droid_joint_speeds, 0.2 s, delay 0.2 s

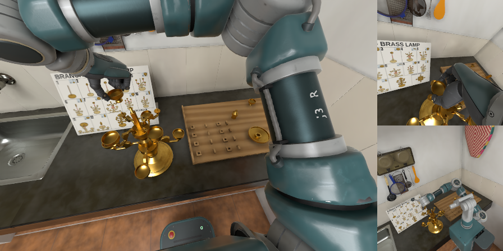R joints 124 2 -92 95 86 -101 135, 477 147 321, 18 20 -96, 76 -65 0, 24, tips 15 19 124, 15 71 125, 6 45 63, -10 42 56, -22 42 51. Torso joints 722. Base. Head -10 50. Camera 129 -14 543, 63 -11 -77, -18 -98 0

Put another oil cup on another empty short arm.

[-0.07, -0.02, -0.04, 0.07, -0.06, 0.03, 0.10, 0.91, 0.000, 0.000, 0.000, 0.000, 0.000, 0.000, 0.000, 0.000, 0.000, 0.000, 0.000, 0.000, 0.000, 0.000, 0.000, 0.000, 0.000, 0.000, 0.00, 0.00, 0.00]
